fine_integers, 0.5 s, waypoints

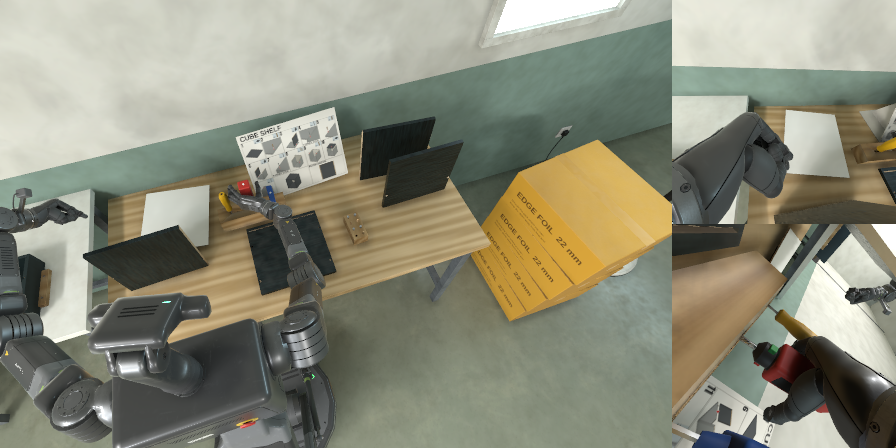R 725 -148 919, 100 2 0, -2 100 0, 81, tips 15 -1 124, 21 95 126, 4 94 125, -12 95 122, -28 96 106. L 643 351 1087, -6 -63 -77, -96 -19 23, 0, tips 21 -44 80, 18 -45 124, 6 -44 75, -10 -40 66, -22 -38 60. Base. Camera -184 -247 2033, 49 -15 -86, -31 -95 -2
72509,-14784,91900,-206,15720,184,8127,1478,-137,12440,2108,9531,12564,386,9450,12523,-1235,9538,12166,-2760,9634,10642,64270,35058,108660,20026,-15200,4752,0,2074,-4387,8029,1800,-4513,12354,634,-4356,7465,-991,-3997,6610,-2203,-3838,5981,0,0,0

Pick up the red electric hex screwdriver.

72835,-14838,91865,-191,15744,170,7363,1478,363,12440,2108,9131,12564,386,8950,12523,-1235,9038,12167,-2760,9334,10742,64265,35040,108652,20032,-15217,4755,0,2078,-4460,8043,1761,-4694,12381,618,-4294,7468,-994,-3997,6601,-2201,-3839,5973,-2,3,-1
